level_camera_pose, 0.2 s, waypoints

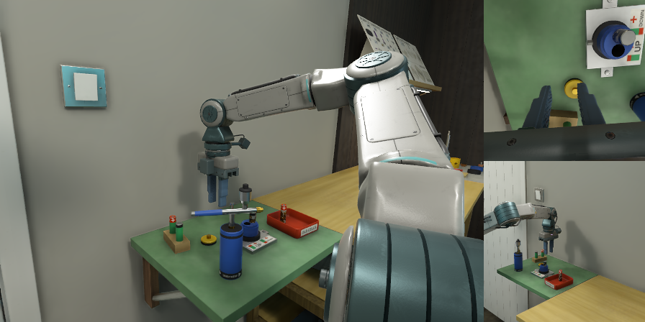R -57 254 687, 0 100 -1, 70 -1 -72, 31. Base. Camera 1174, 1 21 98, 100 -3 0
R486564422500600499570499428031 B500500500

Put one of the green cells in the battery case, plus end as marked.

R461564413500600499570499428031
